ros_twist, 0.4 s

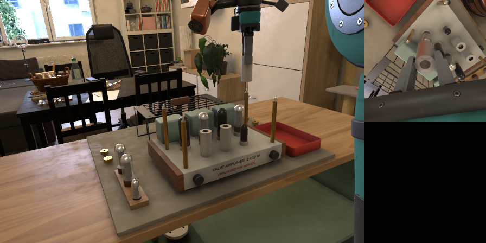R 521 -485 301, 0 0 -100, -60 80 1, 30. Camera 146 177 399, 65 -67 -35, -73 -68 -6

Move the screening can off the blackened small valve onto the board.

twist: {linear: {x: 0.089, y: -0.178, z: -0.094}, angular: {x: 0.00, y: -0.01, z: -0.68}}
gripper: {position: 0.025}
